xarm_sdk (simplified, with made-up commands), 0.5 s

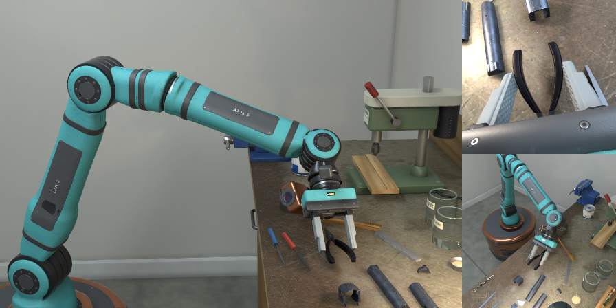R 822 -376 905, 7 -75 -66, -100 -9 0, 55. Camera 592 -1441 1517, 1 94 -35, 100 -2 -2
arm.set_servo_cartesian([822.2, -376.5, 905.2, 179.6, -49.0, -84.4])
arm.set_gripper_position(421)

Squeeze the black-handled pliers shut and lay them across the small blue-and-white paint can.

arm.set_servo_cartesian([824.8, -272.9, 971.1, 180.0, -49.3, -70.8])
arm.set_gripper_position(344)
